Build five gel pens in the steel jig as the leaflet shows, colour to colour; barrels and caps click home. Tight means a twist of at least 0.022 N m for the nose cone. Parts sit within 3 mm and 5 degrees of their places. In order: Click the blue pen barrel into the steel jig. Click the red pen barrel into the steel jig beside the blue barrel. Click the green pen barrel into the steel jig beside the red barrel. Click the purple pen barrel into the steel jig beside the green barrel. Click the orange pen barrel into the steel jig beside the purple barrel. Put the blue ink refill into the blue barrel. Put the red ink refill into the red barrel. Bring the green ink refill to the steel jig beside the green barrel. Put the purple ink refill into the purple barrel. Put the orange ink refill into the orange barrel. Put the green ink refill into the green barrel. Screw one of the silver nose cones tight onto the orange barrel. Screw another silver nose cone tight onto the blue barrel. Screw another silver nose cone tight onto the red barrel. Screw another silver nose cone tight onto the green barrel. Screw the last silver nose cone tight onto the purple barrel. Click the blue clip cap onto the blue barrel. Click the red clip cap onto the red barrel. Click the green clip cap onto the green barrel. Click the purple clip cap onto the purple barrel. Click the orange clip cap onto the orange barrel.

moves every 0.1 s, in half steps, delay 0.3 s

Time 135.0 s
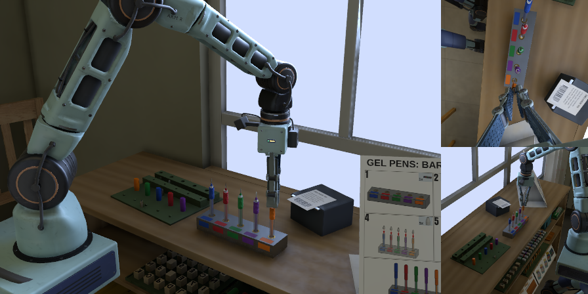C520 R528627511500600500534500594009e462514474

R501500501500538500500
R501500501500538500500
R500500500501542499500
R500500500501570499500
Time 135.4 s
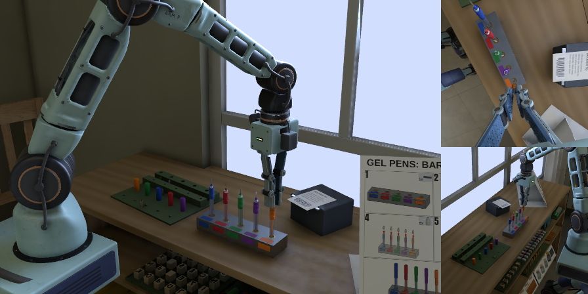C520 R528627511500600500574500567009e460513476

R500500500501600499500
R501500501500614500500
R501500501500610500500
R500500500500584500500
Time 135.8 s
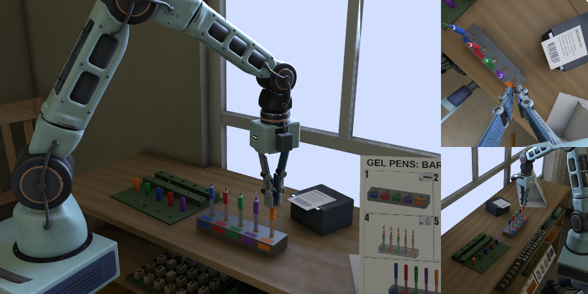C520 R528627511500600500594500534009e460513478

R500500500501556499500
R500500500501542499500
R500500500500538500500
R500500500500538500500
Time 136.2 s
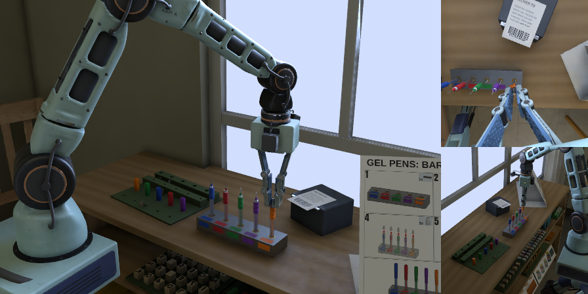C520 R528627512499600500592501460009e458513482

R500500500500544500500
R501500499499570499500
R501500499500598500500
R500500500501614499500
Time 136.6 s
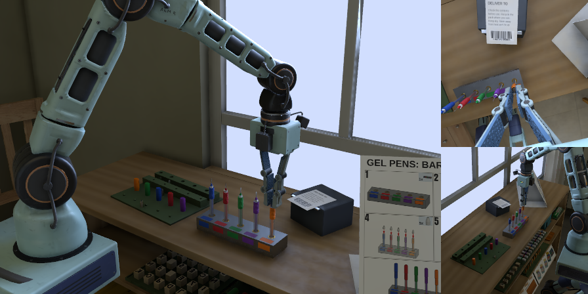C520 R528627512500600500575500434009e458513484

R500500500500616500500
R500500500500618500500
R501500499499616499500
R500500500499616499500
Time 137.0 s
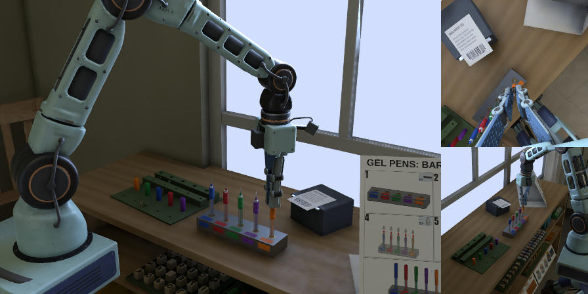C520 R528627511500600500518500402009e456513487

R500500500500616500500
R500500500500618500500
R500500500499616499500
R500500500499616499500
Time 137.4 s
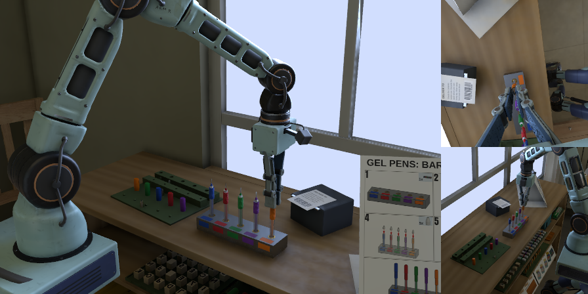C520 R528627511500600500437500423009e455514492

R500500500501616499500e492504517
R501500499501616499500
R501500499500616500500
R500500500499616499500
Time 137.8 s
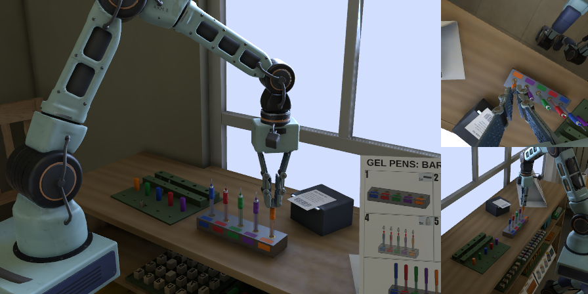C520 R528627511500600500400500500009e453515497

R500500500499612499500
R500500500500592500500
R500500500500566500500
R500500500499536499500e495506520
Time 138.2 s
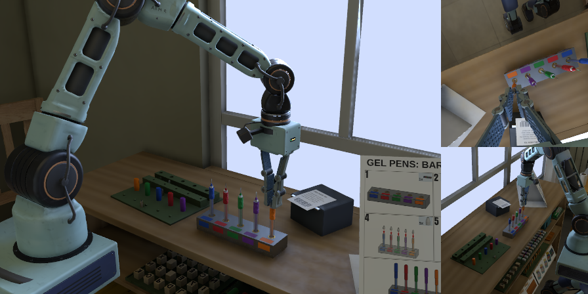C520 R528627511500600500436500577009e451517502

hold
R500500500500502500500
hold
R501500499500500500510
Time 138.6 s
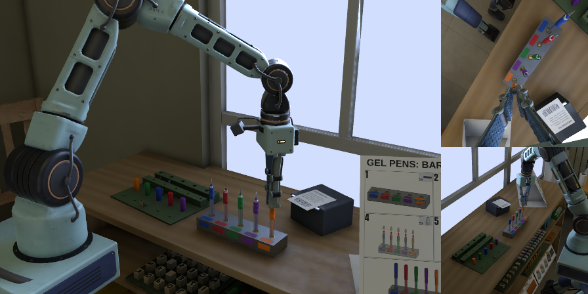C520 R528627511500600500482500598009e450518507

R501500499500498500509
hold
hold
R499500501499496499500
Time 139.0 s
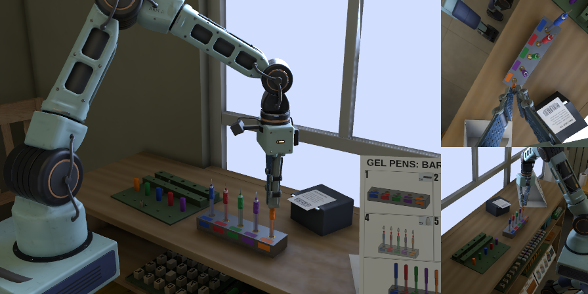C520 R528627511500600500483500598010e450519507

R499500501499478499500
R500500500500452500500
R501500499500422500500
R500500500500398500500
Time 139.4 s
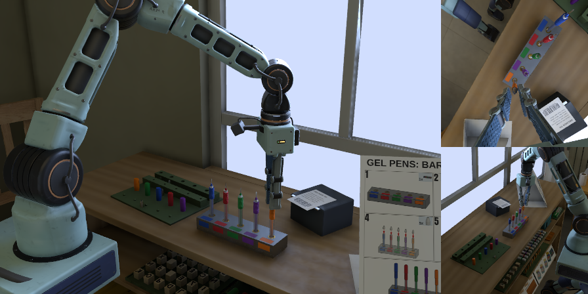C520 R528627511500600500481500598019e450518507

R499500501500388500500
R500500500500386500500
R500500500500384500500
R500500500500384500500
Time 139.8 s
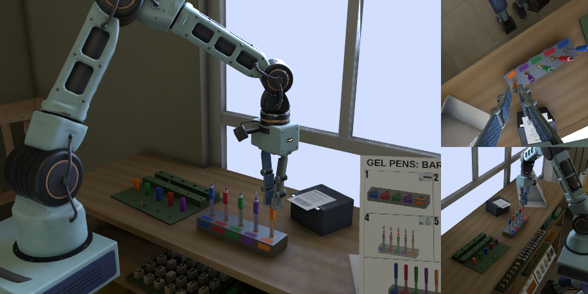C520 R528627511500600500432500574019e451517503

R500500500500386500500
R500498500499386501500
R500500500499386501500
R500500500500386500500
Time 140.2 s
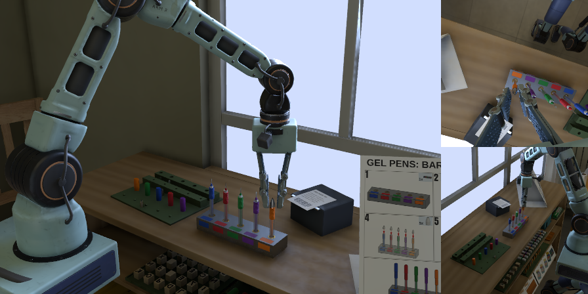C520 R528627511500600500400500497019e453515497

R500500500500386500500
R500500500500384500500
R500500500500384500500
R500500500500386500500
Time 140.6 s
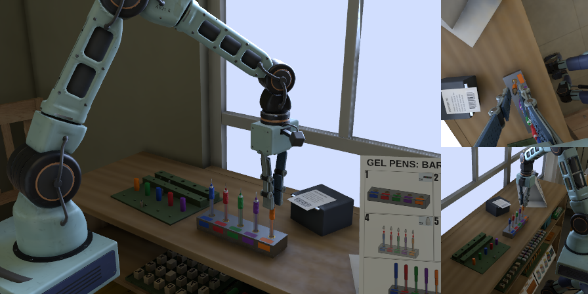C520 R528627511500600500436500423019e454514492

R500500500500386500500
R500500500499386501500
R500500500499386501500
R500500500500384500500
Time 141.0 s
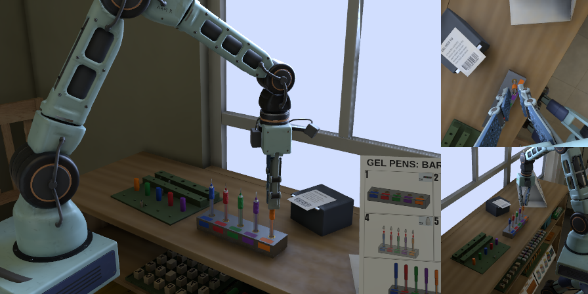C520 R528627511500600500518500402019e456513487

R500500500500384500500
R500498500500386500500
R500500500500386500500
R500500500500386500500
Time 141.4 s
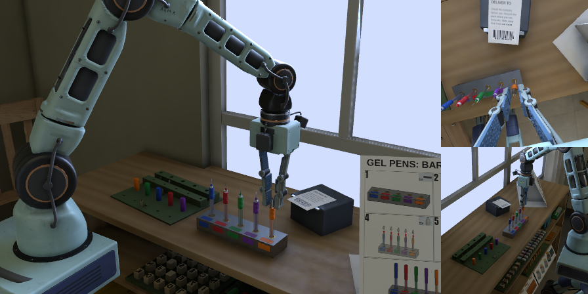C520 R528627511500600500586500449019e458513483

R500500500500386500500
R500500500500386500500
R500500500500386500500
R500500500500386500500
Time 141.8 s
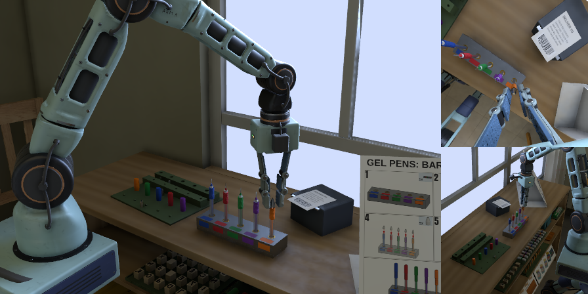C520 R528627511500600500595500532019e459513479

R500500500500386500500
R500500500500388500500
R500500500500410500500
R500500500500434500500
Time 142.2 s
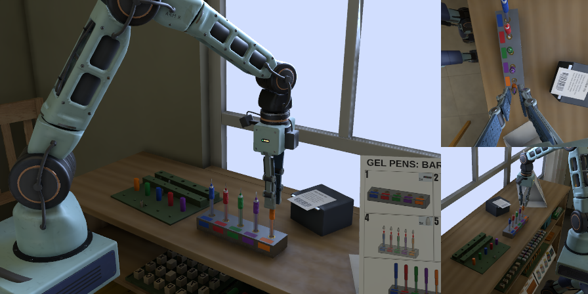C520 R528627511500600500538500593019e461513474

R500500500500464500500
hold
hold
R500500500500502500481
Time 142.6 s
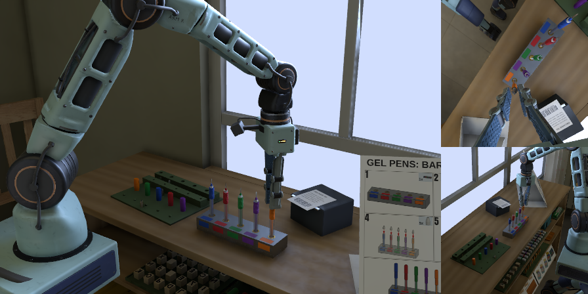C520 R528627511500600500471500596019e463514471

hold
hold
hold
hold
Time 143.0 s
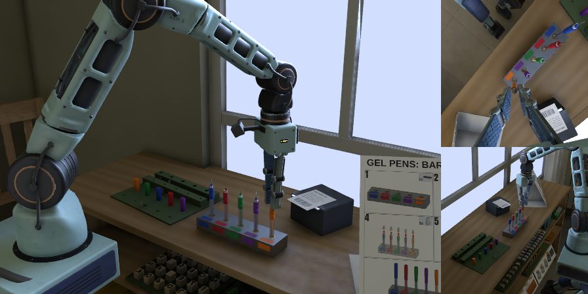C520 R528627511500600500467500594018e463514471

hold
R500500500500504500500
R500500500500528500500
R500500500500558500500
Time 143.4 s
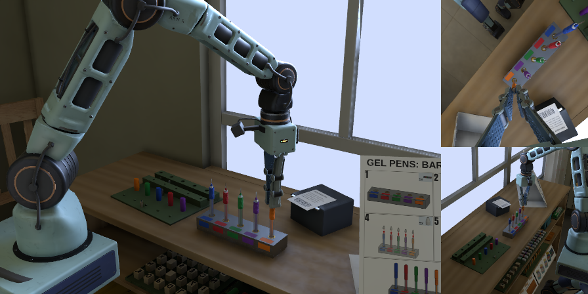C520 R528627512500600500467500594010e463514471

R500500500500586500500
R500500500500606500500
R500500500500614500500
R500500500500614500500
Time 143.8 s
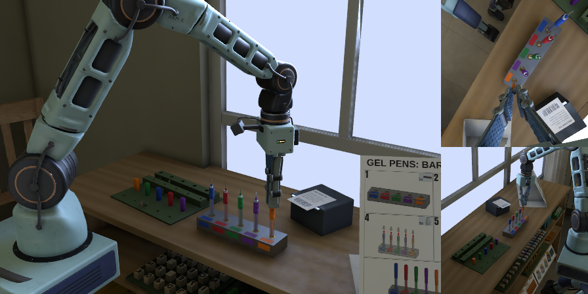C520 R528627511500600500488500599009e463514472

R500500500500616500500
R500500500500618500500
R500500500500616500500
R500500500500610500500
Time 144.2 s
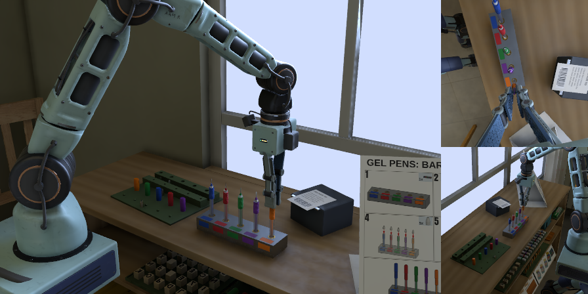C520 R528627511500600501564500577009e460513476

R501500501500582500500
R501500501500554500500
R500500500500542500500
R500500500500538500500
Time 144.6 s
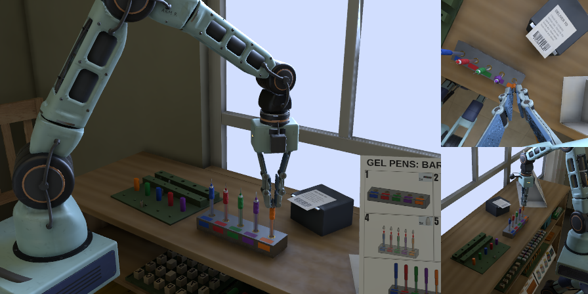C520 R528627511500600500600500501009e459513481

R500500500500538500500
R500502500500542500500
R500502500500570500500
R500502500500598500500
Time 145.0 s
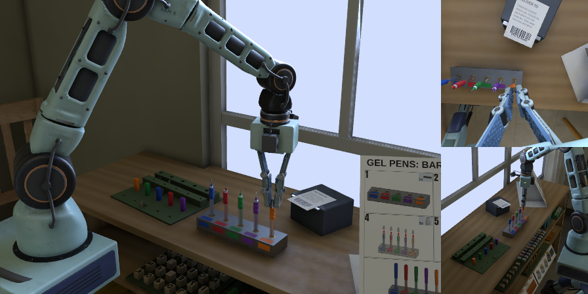C520 R528627511500600500594500465009e458513482

R500502500500612500500
R500502500500616500500
R501502499500616500500
R501502499499616499500
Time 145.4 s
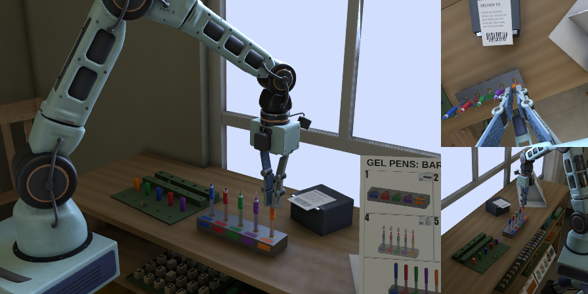C520 R528627511500600500564500423009e457513485

R500502500499616499500
R500502500500610500500
R500502500500584500500
R500502500500554500500
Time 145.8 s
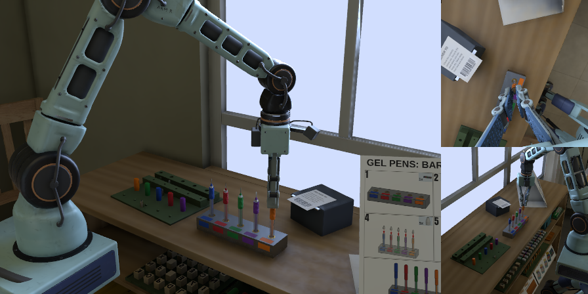C520 R528627511500600500482500402009e455513490

R500502500500542500500
R500502500500538500500
R500502500500536500500
R500502500500544500500
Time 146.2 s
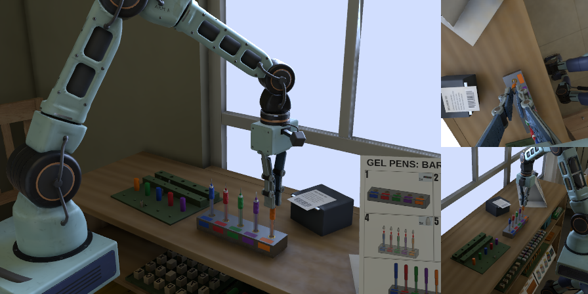C520 R528627511500600500428500431009e454514493

R500502500500570500500
R500502500500596500500e495504514
R500502500500598500500
R500502500500586500500
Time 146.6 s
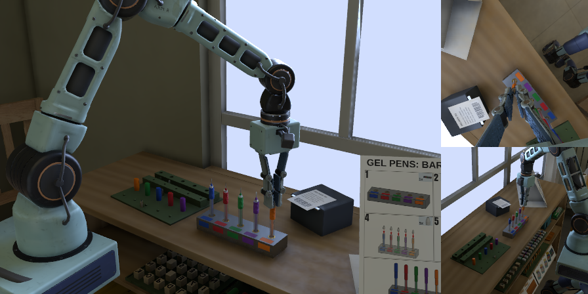C520 R528627511500600500410500456009e454514495

R500502500499568499500
R500502500499554499500
R500502500500540500500
R500502500500532500500
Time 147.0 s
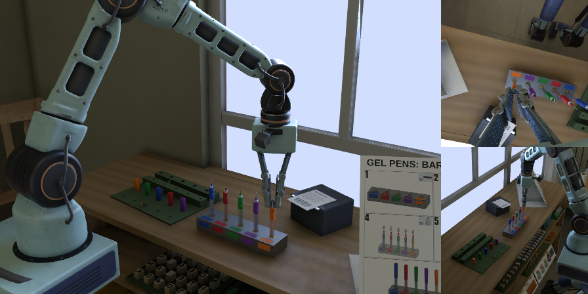C520 R528627511499600500403499522009e452515499

R500502500500530500500
R500502500500530500500
R500502500500528500500
R500502500500526500500
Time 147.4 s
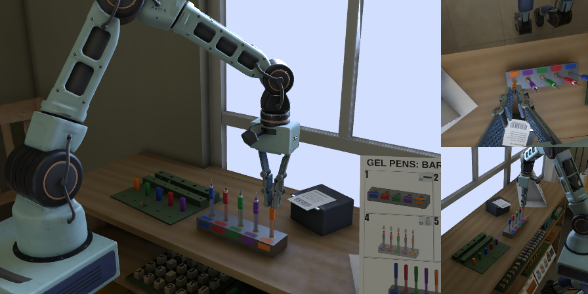C520 R528627511500600500415500553009e452516501

R500502500500520500500
R500502500500514500500
R500500500500494500500
hold
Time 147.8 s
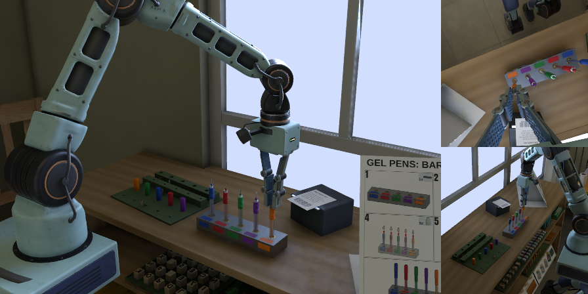C520 R528628511500600500429500570009e451517503

hold
hold
hold
R500500500500508500500
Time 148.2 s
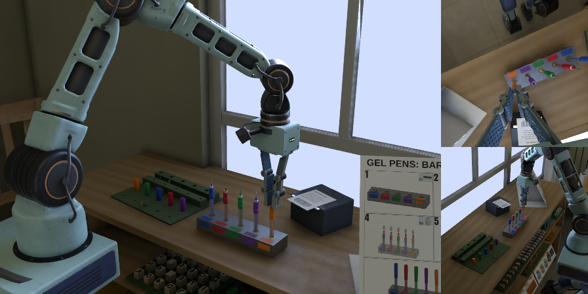C520 R528628511500600500429500571009e451517503

R500502500500516500500
R500502500500518500500
R500502500500516500500
R500502500500512500500
hold
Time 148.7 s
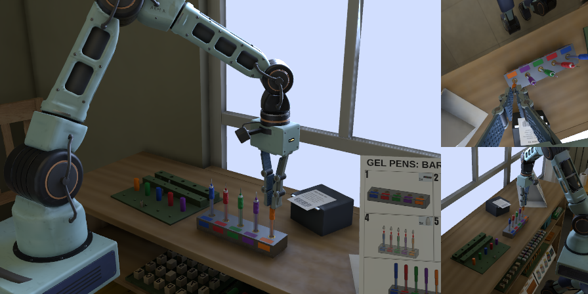C520 R528628511500600500433500575009e451517503

hold
R500502500500500500510
hold
hold
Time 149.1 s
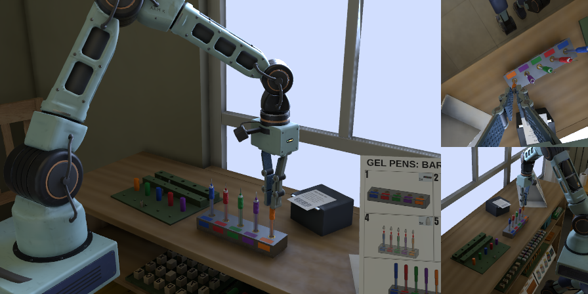C520 R528628511500600500440500580009e451517504

hold
hold
R500488500
R500474500
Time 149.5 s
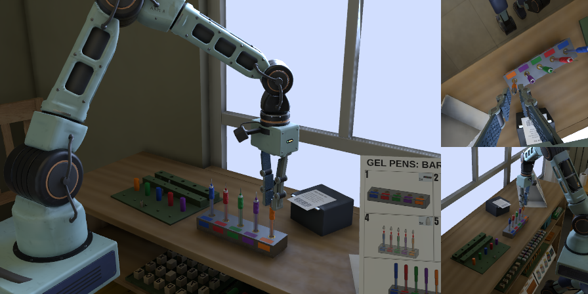C520 R528628511500600500440500580020e451517504

R499452501
R492440506
R474448516500492500500
R457470528500482500500
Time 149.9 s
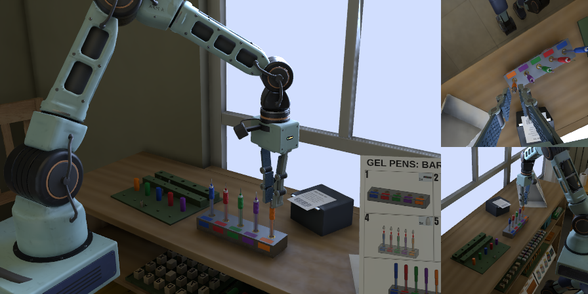C520 R528625511500600500440500580020e450516503

R436488541499462501500
R421496552499440501500
R414500556500422500500
R410500558500410500500
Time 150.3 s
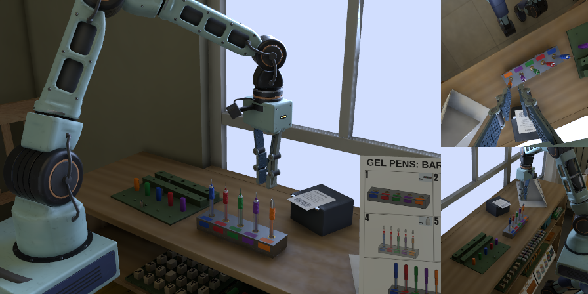C520 R523615515500600500435500576020e443512499

R412500558500402500500
R414502556500398503500
R417504553500396503500
R418506552499394501500
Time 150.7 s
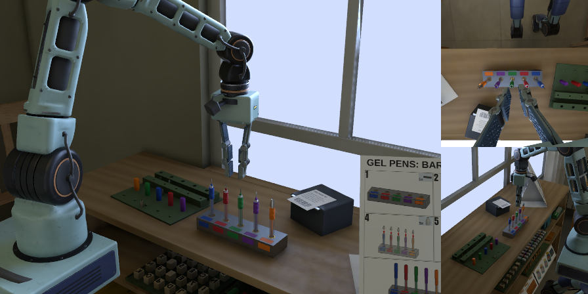C520 R505614526501600500405501530020e433507491

R422514550500394500500
R424526552501394501500
R426538549501394501500
R426546549499394501500
